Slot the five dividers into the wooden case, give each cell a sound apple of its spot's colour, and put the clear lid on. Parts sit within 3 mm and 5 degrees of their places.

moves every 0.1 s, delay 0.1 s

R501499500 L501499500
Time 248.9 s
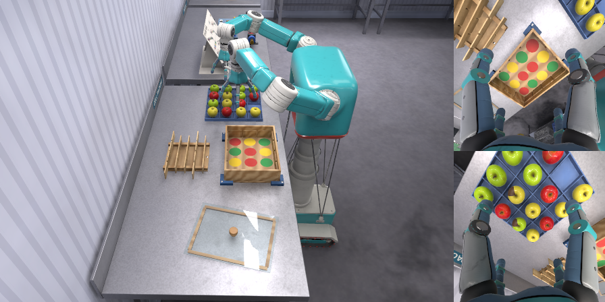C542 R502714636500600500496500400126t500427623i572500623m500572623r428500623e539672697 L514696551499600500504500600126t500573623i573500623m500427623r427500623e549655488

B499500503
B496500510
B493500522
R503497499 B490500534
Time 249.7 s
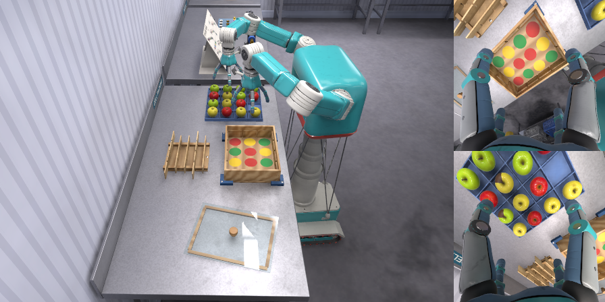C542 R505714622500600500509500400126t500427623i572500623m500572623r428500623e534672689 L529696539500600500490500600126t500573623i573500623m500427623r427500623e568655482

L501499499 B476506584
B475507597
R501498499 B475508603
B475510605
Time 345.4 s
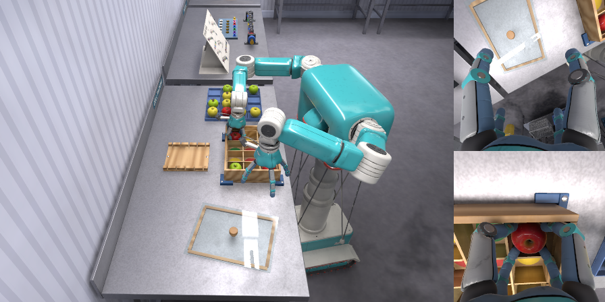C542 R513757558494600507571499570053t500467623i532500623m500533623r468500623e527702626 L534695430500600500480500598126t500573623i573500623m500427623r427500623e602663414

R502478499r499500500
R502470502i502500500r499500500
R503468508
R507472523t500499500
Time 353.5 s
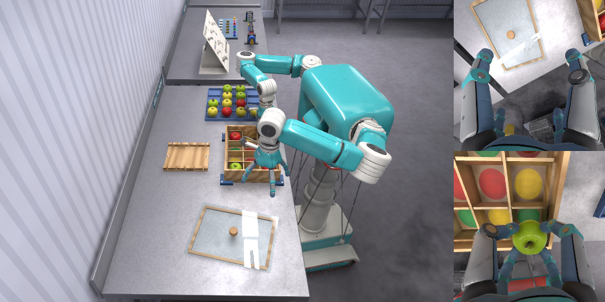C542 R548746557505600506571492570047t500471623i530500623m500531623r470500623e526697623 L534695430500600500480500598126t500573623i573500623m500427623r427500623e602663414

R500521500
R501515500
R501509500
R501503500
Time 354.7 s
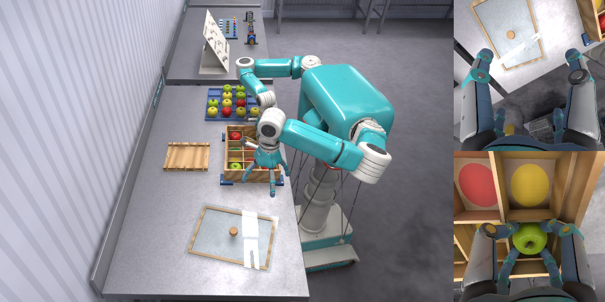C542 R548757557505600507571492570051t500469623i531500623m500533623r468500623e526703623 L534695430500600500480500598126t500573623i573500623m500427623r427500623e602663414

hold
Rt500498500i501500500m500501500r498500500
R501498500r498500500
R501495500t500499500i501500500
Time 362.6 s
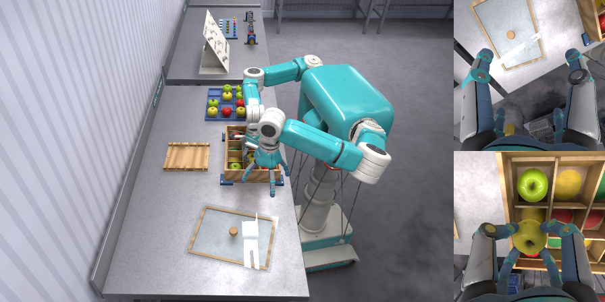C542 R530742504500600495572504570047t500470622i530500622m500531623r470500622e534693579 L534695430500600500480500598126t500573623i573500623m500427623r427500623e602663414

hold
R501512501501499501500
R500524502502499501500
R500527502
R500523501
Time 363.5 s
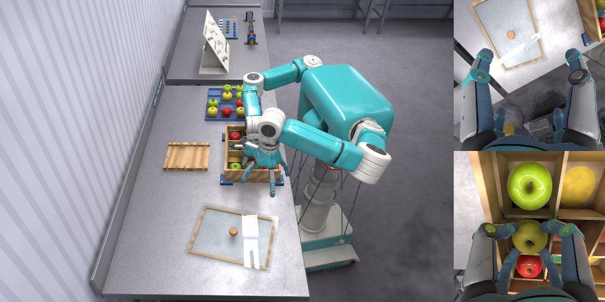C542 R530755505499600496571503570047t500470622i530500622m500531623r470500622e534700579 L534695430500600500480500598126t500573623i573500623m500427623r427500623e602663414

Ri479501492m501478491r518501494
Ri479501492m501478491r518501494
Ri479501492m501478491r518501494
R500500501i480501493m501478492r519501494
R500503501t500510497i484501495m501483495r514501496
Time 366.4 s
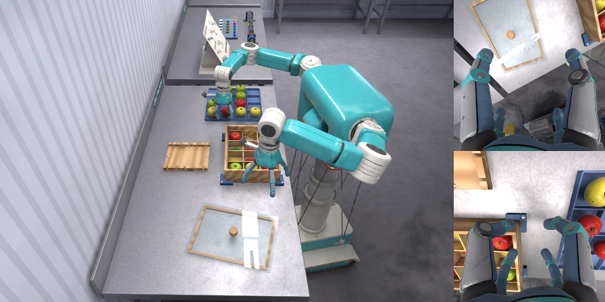C542 R497740583500600499571501570061t500463623i537500623m500537623r463500623e533692647 L534695430500600500480500598126t500573623i573500623m500427623r427500623e602663414

R480498549501500500500
R480499548
R481503548
R483509545501501501500
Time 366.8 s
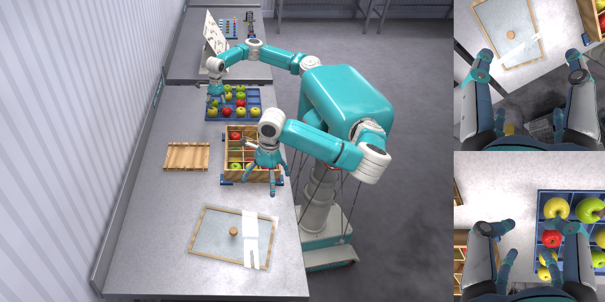C542 R489740602500600499571500570061t500463623i537500623m500537623r463500623e537692654 L534695430500600500480500598126t500573623i573500623m500427623r427500623e602663414

R488518531
R494524516
R498516506
R500504501
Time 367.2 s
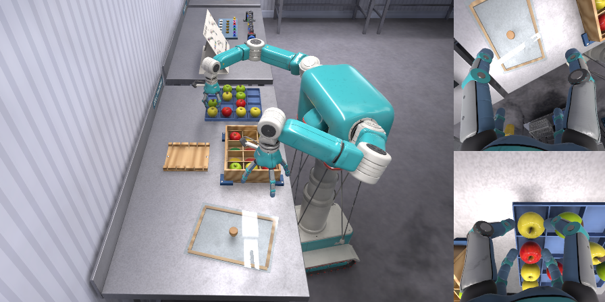C542 R484749614500600500572500570061t500463623i537500623m500537623r463500623e540695660 L534695430500600500480500598126t500573623i573500623m500427623r427500623e602663414

R501499500
hold
R501500500
R501508500501500499500
R501516501
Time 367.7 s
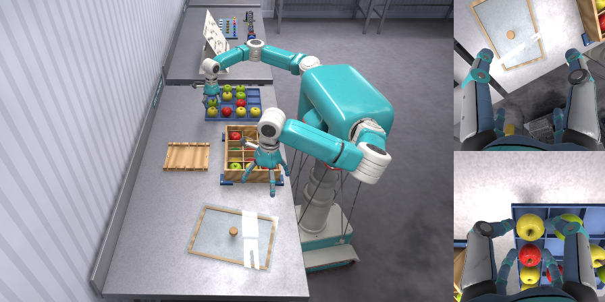C542 R484749614500600500572500570061t500463623i537500623m500537623r463500623e540696660 L534695430500600500480500598126t500573623i573500623m500427623r427500623e602663414

R501518501501500500500
R500515501
R501510500
R501504500
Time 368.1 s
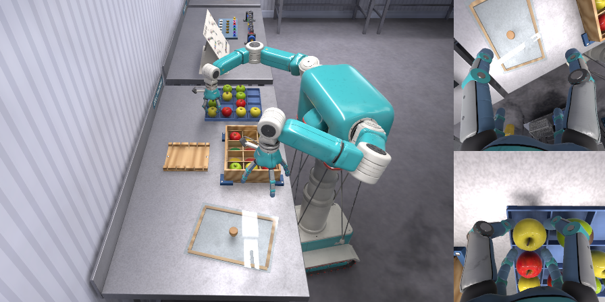C542 R484757614500600502572499570061t500463623i537500623m500537623r463500623e540699659 L534695430500600500480500598126t500573623i573500623m500427623r427500623e602663414

hold
R501499500
Rt500503500i496500500m500496500r504500500
Rt500508500i492500500m500492500r508500500
Rt500504500i494500499m500493499r506500499
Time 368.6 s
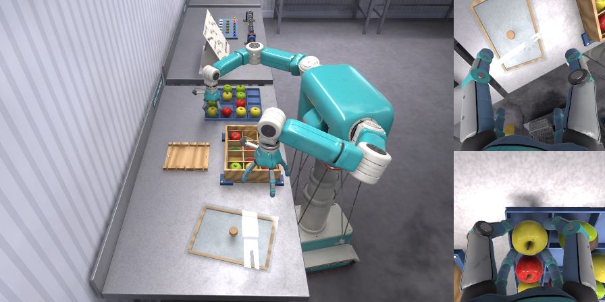C542 R484758614500600501572499570060t500463623i536500623m500537623r463500623e540700659 L534695430500600500480500598126t500573623i573500623m500427623r427500623e602663414

Ri498500500m500498500r502500500
Rt500502499i497500499m500496499r503500499
Rt500509498i489500497m500488497r511500497
Rt500514496i481500494m500480494r520500494
Rt500515495i479500493m500477492r522500493
R500497500
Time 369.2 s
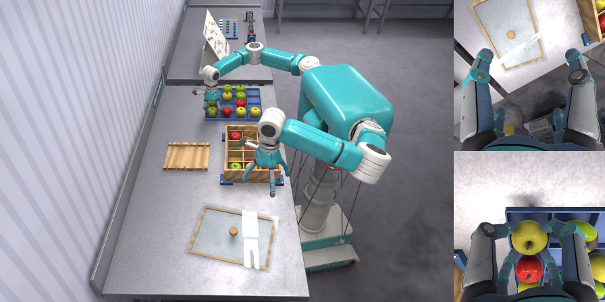C542 R484758614500600501572499570049t500469623i530500622m500531623r469500622e540700659 L534695430500600500480500598126t500573623i573500623m500427623r427500623e602663414

R500487500m500479492
R501474500t500514495r520500492
R502459498
R504451493
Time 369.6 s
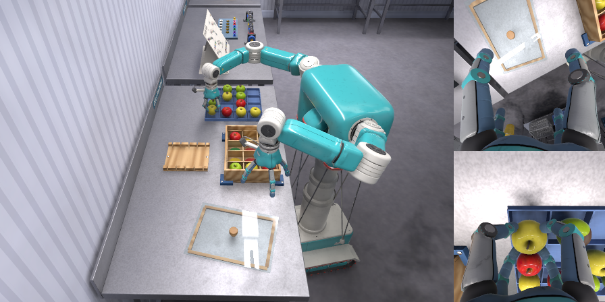C542 R484753614500600501572499570048t500469623i529500622m500530623r470500623e540697659 L534695430500600500480500598126t500573623i573500623m500427623r427500623e602663414

R508455479
R512467465
R515481455
R516492450500500501500
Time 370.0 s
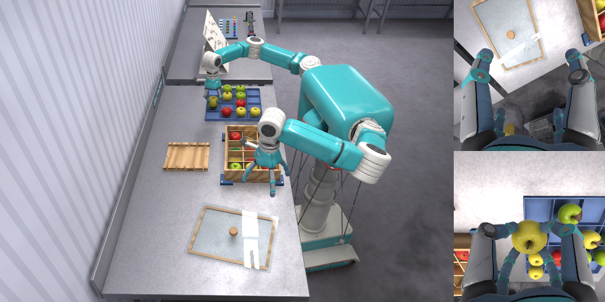C542 R487736605500600501572499570048t500469623i529500622m500530623r470500623e538690655 L534695430500600499480500598126t500573623i573500623m500427623r427500623e602663414

R516497449
R516498448499500501500
R517499448
R517499448499500501500
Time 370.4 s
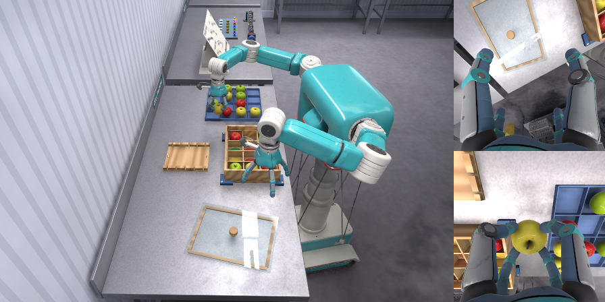C542 R494734580498600501572500570048t500469623i529500622m500530623r470500623e530690640 L534695430500600499480500598126t500573623i573500623m500427623r427500623e602663414

R517499449
R517498449
R516498449500500501500
R516498449
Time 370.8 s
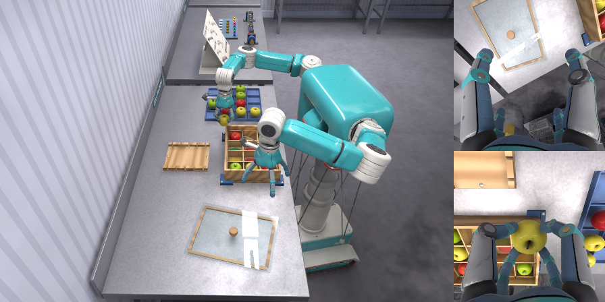C542 R502734558498600501572501570048t500469623i529500622m500530623r470500623e526690622 L534695430500600499480500598126t500573623i573500623m500427623r427500623e602663414

R517499449499500501500
R517499449499500501500i481499493m499480493r520499492
R516502449i481499493m499480493r520499492
R515507452500499501500i481499493m499480493r520499492
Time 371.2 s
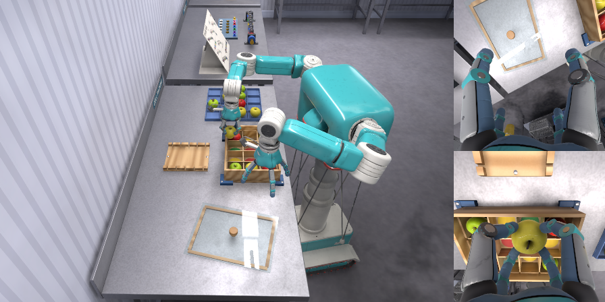C542 R508734538496600500572503570048t500469623i529500622m500530623r470500623e526690608 L534695430500600499480500598126t500573623i573500623m500427623r427500623e602663414

R511517466i481499493m499480493r520499492
R507523482499500501500i481498493m499480493r520498492
R503516494i481498493m499480493r520498492
R501504499i481498493m499480493r520498492
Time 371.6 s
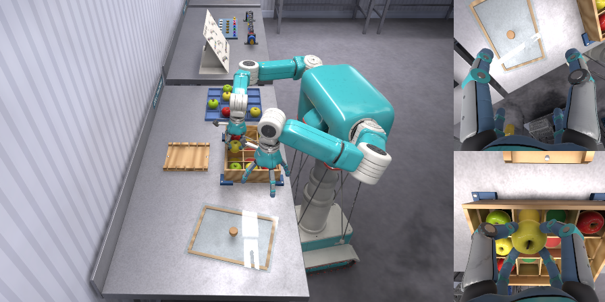C542 R512741523495600500571503570048t500469623i529500622m500530623r470500623e528693594 L534695430500600500480500598126t500573623i573500623m500427623r427500623e602663414

Ri481498493m499480493r520498492
Ri481498493m499480493r520498492
Ri481498493m499480493r520498492
Ri481498493m499480493r521498492
R502505501501500500500i481498493m499480493r521498492
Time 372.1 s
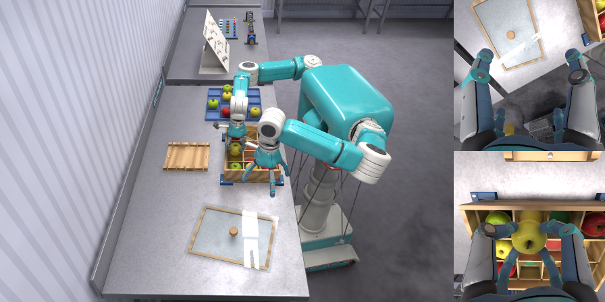C542 R512743522495600500571504570048t500469623i529500622m500530623r470500623e528693593 L534695430500600500480500598126t500573623i573500623m500427623r427500623e602663414

R502516502502500501500i481498493m499480493r520498492
R502523502i481498493m499480493r520498492
R501524501i481498493m499480493r521498492
R501519500i481498493m499480493r521498492
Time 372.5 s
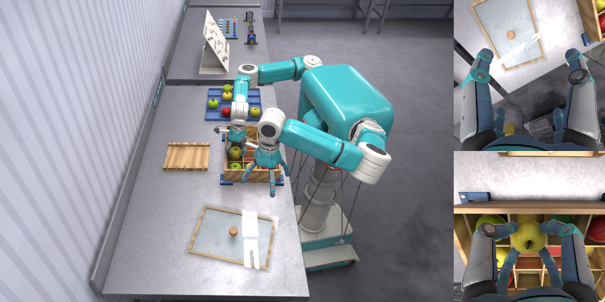C542 R513750523494600502571503570048t500469623i529500622m500530623r470500623e528696593 L534695430500600500480500598126t500573623i573500623m500427623r427500623e602663414

R501511500i481498493m498480493r521498492
R501505501i481498493m498480493r521498492
Ri481498493m498480493r521498492
R500499500i481497493m498480493r521497492
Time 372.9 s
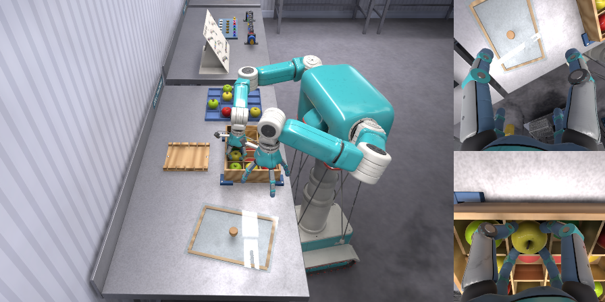C542 R513756523494600502571503570048t500469623i529500622m500530623r470500623e528700593 L534695430500600500480500598126t500573623i573500623m500427623r427500623e602663414

Ri481497493m498480493r521497492
R501498500i481497493m498480493r521497492
R501499500i481497493m498480493r521497492
R501502500i481497493m498480493r521497492
R501503499t500507498i490499497m499490497r511499497
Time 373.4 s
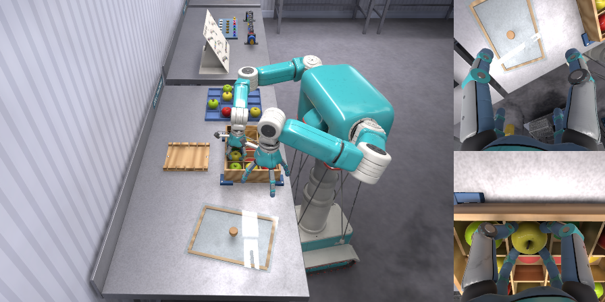C542 R513756523494600502571503570048t500469623i529500622m500530623r470500623e528700593 L534695430500600500480500598126t500573623i573500623m500427623r427500623e602663414

Rt500501500i499500500m500499500r501500500
R501498500t500498500i501500500m500501500r499500500
R501497500t500498500i502500500m500502500r498500500
R501491500
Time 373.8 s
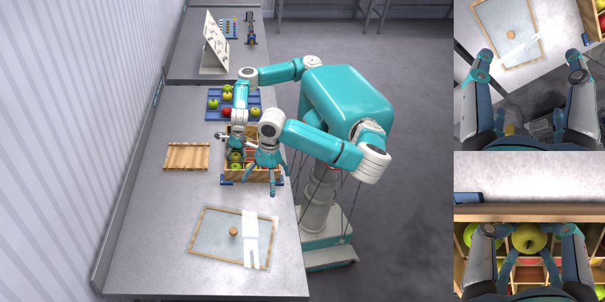C542 R513757523494600502571503570052t500467623i531500623m500532623r467500623e528701593 L534695430500600500480500598126t500573623i573500623m500427623r427500623e602663414

R502482500
R503474502i502500500m500501500r499500500
R502469505m500501500
R502469515t500499500r499500500
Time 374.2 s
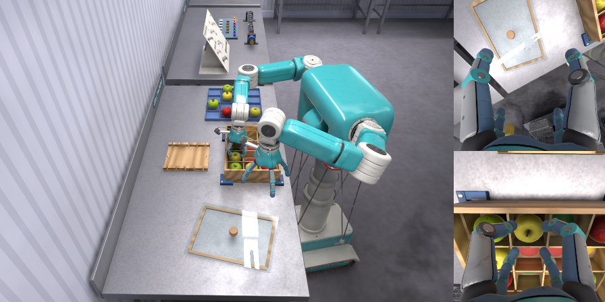C542 R513749523494600501571503570053t500467623i532500623m500533623r467500623e528697593 L534695430500600500480500598126t500573623i573500623m500427623r427500623e602663414

R504475532i501500500m500501500
R504483546t500496500i504500500m500504500r496500500
R505492552500500499500
R505498552m500503500
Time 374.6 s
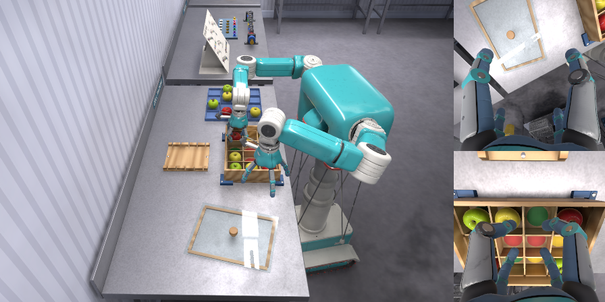C542 R514740538494600501571504570057t500464623i535500623m500535623r465500623e526692606 L534695430500600500480500598126t500573623i573500623m500427623r427500623e602663414

R505499552
R505499553500500499500
R505499553
R505498552500500499500
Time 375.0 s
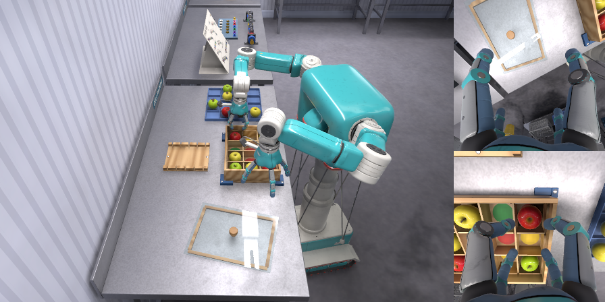C542 R516740564495600501571503570061t500463623i537500623m500537623r463500623e529692635 L534695430500600500480500598126t500573623i573500623m500427623r427500623e602663414

R505498552
R505499552500500499500
R505499552
R505499553501500499500
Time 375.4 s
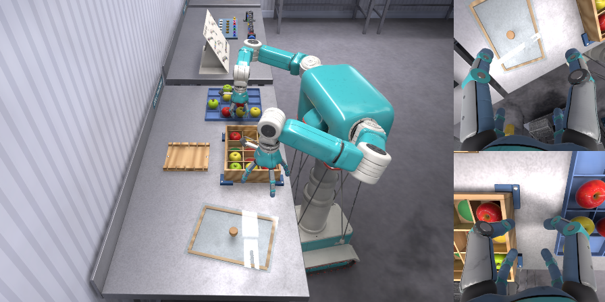C542 R518740584496600500571502570061t500463623i537500623m500537623r463500623e535692651 L534695430500600500480500598126t500573623i573500623m500427623r427500623e602663414

R505499553
R504499552500500499500
R504498552e540487535
R505498552e542482530
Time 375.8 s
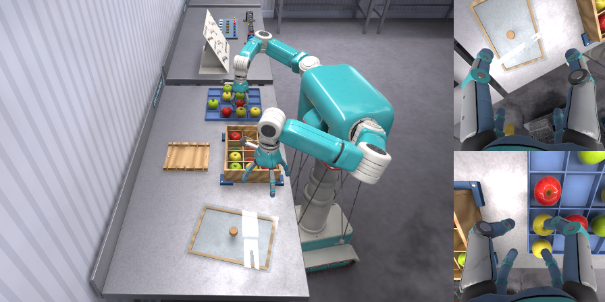C542 R519740607498600501571501570061t500463623i537500623m500537623r463500623e550689670 L534695430500600500480500598126t500573623i573500623m500427623r427500623e602663414

R505499552500500499500e542485526
R505499552e542485521
R504499553
R504501552
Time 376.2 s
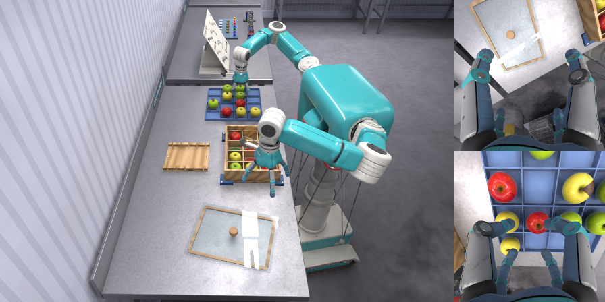C542 R521740633499600500571501570061t500463623i537500623m500537623r463500623e573680684 L534695430500600500480500598126t500573623i573500623m500427623r427500623e602663414

R504506551500500499500
R504514541
R502523525
R501522511
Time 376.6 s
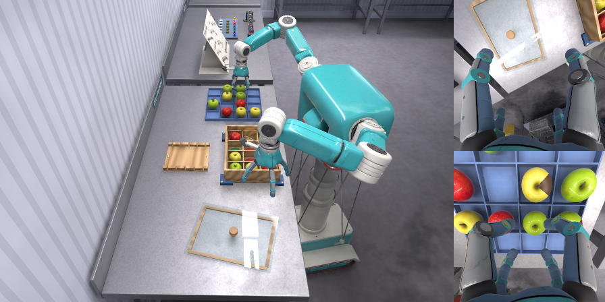C542 R523744650500600500571500570061t500463623i537500623m500537623r463500623e583676686 L534695430500600500480500598126t500573623i573500623m500427623r427500623e602663414

hold
R501501500
hold
hold
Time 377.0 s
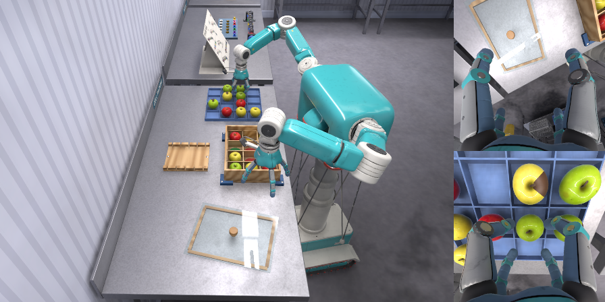C542 R523749651500600500571500570061t500463623i537500623m500537623r463500623e583676686 L534695430500600500480500598126t500573623i573500623m500427623r427500623e602663414

R501508501501500500500
R501516501
R501518501
R501516501
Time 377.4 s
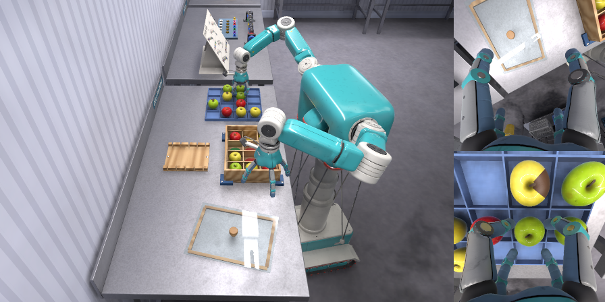C542 R523754651500600501571499570061t500463623i537500623m500537623r463500623e582677686 L534695430500600500480500598126t500573623i573500623m500427623r427500623e602663414

R501510500
R501504500
R500501500
hold
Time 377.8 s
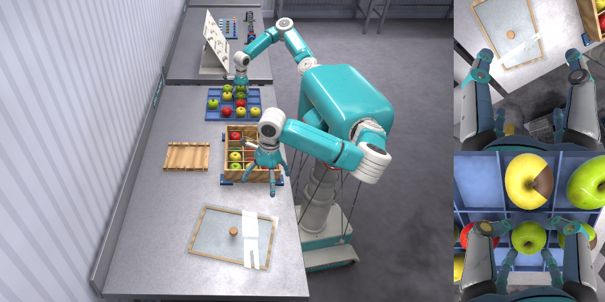C542 R523758652500600501571499570061t500463623i537500623m500537623r463500623e581679687 L534695430500600500480500598126t500573623i573500623m500427623r427500623e602663414

hold
Rt500504500i496500500m500496500r504500500
Rt500511500i490500500m500490500r511500500
Rt500504499i494500499m500494499r506500499
Rt500508498i487500497m500487497r513500497
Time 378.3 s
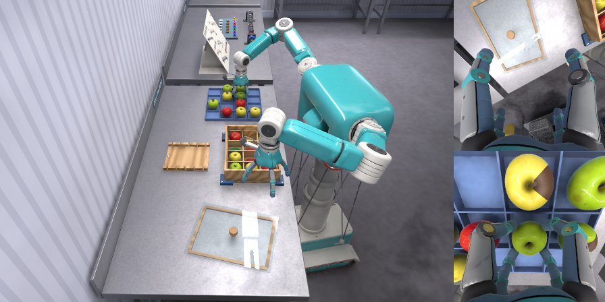C542 R523758652500600501571499570052t500468623i532500623m500533623r467500623e581679687 L534695430500600500480500598126t500573623i573500623m500427623r427500623e602663414

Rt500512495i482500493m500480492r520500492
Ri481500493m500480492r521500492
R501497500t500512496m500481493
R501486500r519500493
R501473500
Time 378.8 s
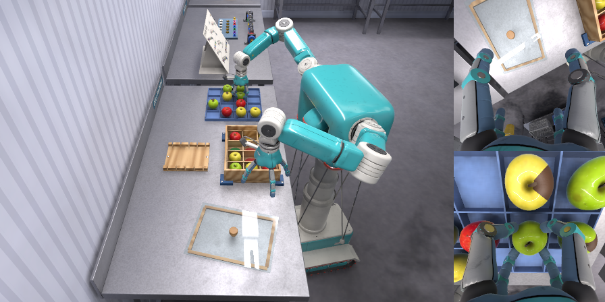C542 R523757652500600501571499570048t500469622i530500622m500531622r469500622e581678687 L534695430500600500480500598126t500573623i573500623m500427623r427500623e602663414

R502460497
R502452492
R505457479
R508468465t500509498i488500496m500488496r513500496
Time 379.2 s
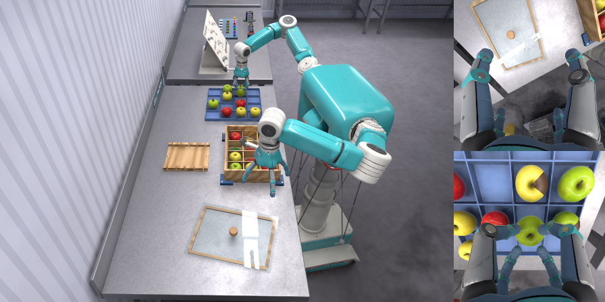C542 R523743650500600501571500570030t500477620i520500619m500520619r480500619e584675686 L534695430500600500480500598126t500573623i573500623m500427623r427500623e602663414

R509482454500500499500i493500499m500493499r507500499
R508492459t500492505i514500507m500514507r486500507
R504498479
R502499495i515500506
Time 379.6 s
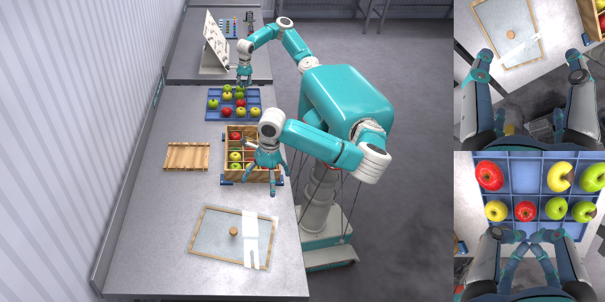C542 R526734633500600501571499570015t500483619i512500617m500512617r489500617e576678685 L534695430500600500480500598126t500573623i573500623m500427623r427500623e602663414

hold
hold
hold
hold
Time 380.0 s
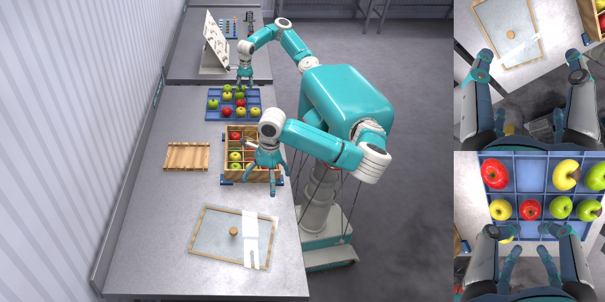C542 R527734632501600501571499570040t500474623i526500623m500526623r474500623e576678684 L534695430500600500480500598126t500573623i573500623m500427623r427500623e602663414

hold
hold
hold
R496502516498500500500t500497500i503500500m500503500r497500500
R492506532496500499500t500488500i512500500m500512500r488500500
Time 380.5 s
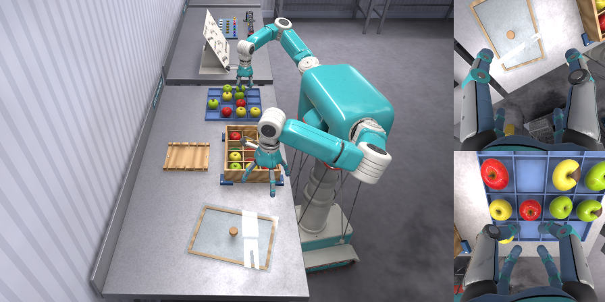C542 R527734632501600501571499570040t500473623i526500623m500527623r474500623e576678684 L534695430500600500480500598126t500573623i573500623m500427623r427500623e602663414

R489513544494500499500i512500500
R488519546493500499500
R491526533
R496530516
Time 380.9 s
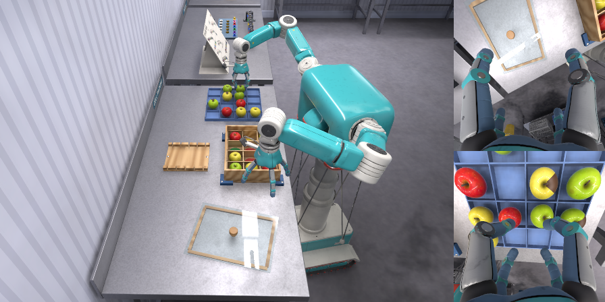C542 R521741650503600491572504570062t500462623i538500623m500538623r463500623e584676686 L534695430500600500480500598126t500573623i573500623m500427623r427500623e602663414

R499520505500500500500
R500506501
hold
hold
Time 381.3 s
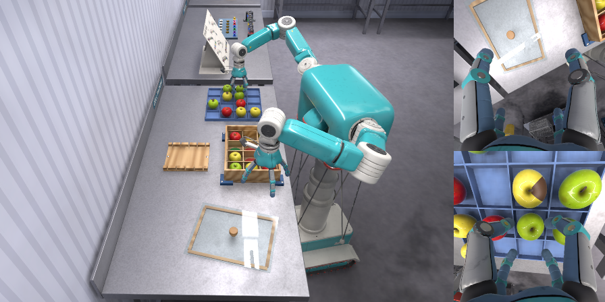C542 R521748652503600491572504570064t500462623i539500623m500538623r462500623e583677687 L534695430500600500480500598126t500573623i573500623m500427623r427500623e602663414

R501511499
R502523498
R502526498
R502522498
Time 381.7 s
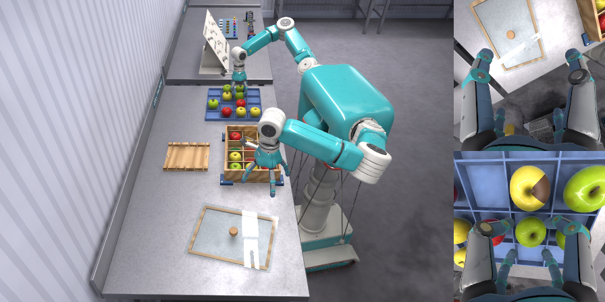C542 R521755652503600491572504570064t500462623i539500623m500538623r462500623e582678687 L534695430500600500480500598126t500573623i573500623m500427623r427500623e602663414

R501513499
hold
R501499500
Rt500505500i496500500m500496500r504500500
Rt500512500i488500500m500488500r512500500
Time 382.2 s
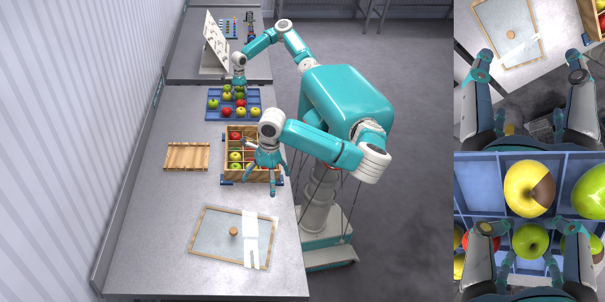C542 R521760651503600491571504570064t500462623i539500623m500538623r462500623e580681687 L534695430500600500480500598126t500573623i573500623m500427623r427500623e602663414

Rt500504499i494500499m500494499r505500499
Rt500508498i487500497m500487497r512500497
Rt500512495i482500493m500482493r517500494
Rt500513496i481500494m500481494r519500494
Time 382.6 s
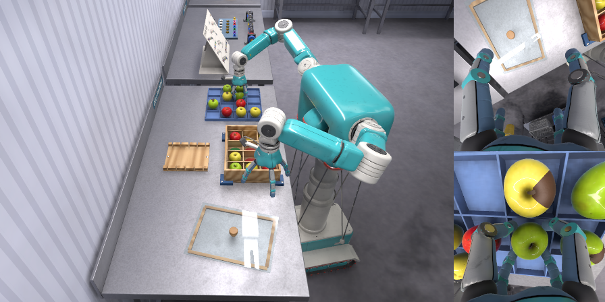C542 R521760651503600491572504570051t500468623i533500623m500533623r468500622e580681687 L534695430500600500480500598126t500573623i573500623m500427623r427500623e602663414

Rt500512496
Ri482500494
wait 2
R501492500
R502486501
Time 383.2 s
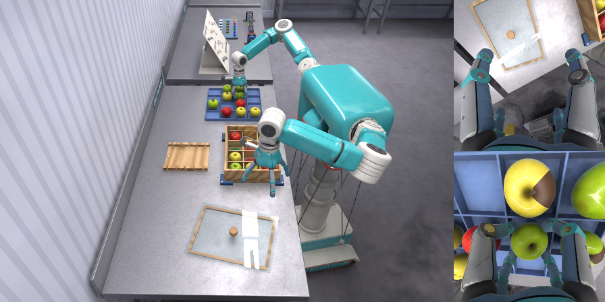C542 R521760651503600491572504570050t500469623i532500622m500532622r468500622e580680687 L534695430500600500480500598126t500573623i573500623m500427623r427500623e602663414

R508480506501500501500
R514477511504500502500
R520483515510500503500
R523492516515500504500
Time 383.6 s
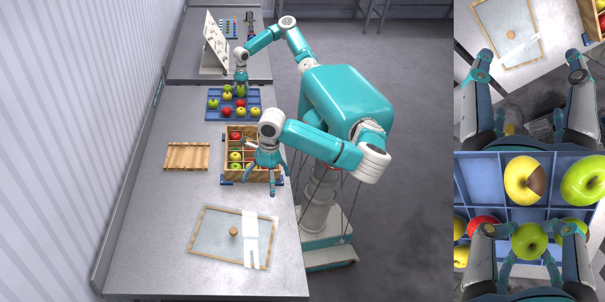C542 R524753654502600494572503570050t500469623i532500622m500532622r468500622e585675687 L534695430500600500480500598126t500573623i573500623m500427623r427500623e602663414

R526497519517500505500
R528500522517500505500
R527503520515500505500
R523507517513501504500e513491497
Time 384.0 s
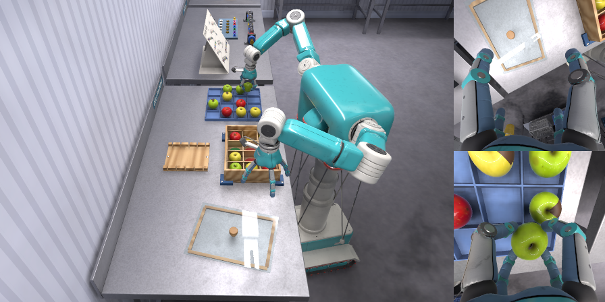C542 R535751663494598518572492569050t500469623i532500622m500532622r468500622e595667685 L534695430500600500480500598126t500573623i573500623m500427623r427500623e602663414

R516512512e506498500
R509516507502500501500
R504515503
R502512501
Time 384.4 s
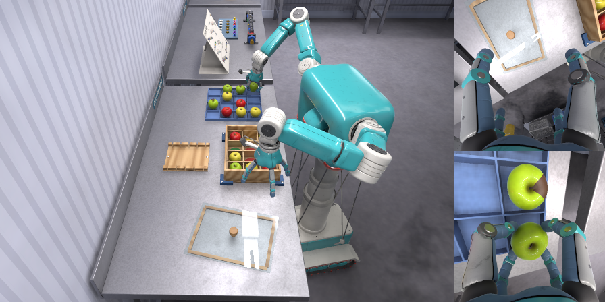C542 R542757669490595529572487568050t500469623i532500622m500532622r468500622e598666685 L534695430500600500480500598126t500573623i573500623m500427623r427500623e602663414

R500506500
hold
R501499500
hold
